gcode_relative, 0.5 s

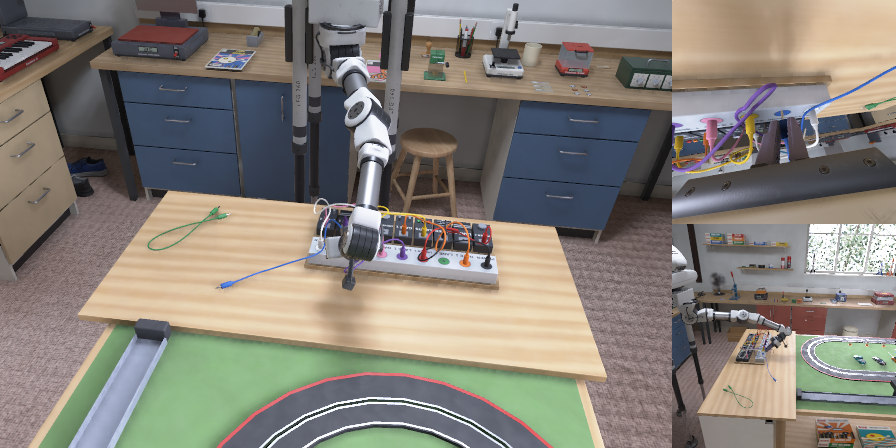R 766 87 83, -71 -25 -65, 33 -94 0, 11. Base. Camera 1780 203 890, -80 -11 -58, -15 99 2

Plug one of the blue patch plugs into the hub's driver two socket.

G91 G1 X-23.0 Y-6.8 Z-1.4 A-0.1 B0.2 C0.0 S0.4
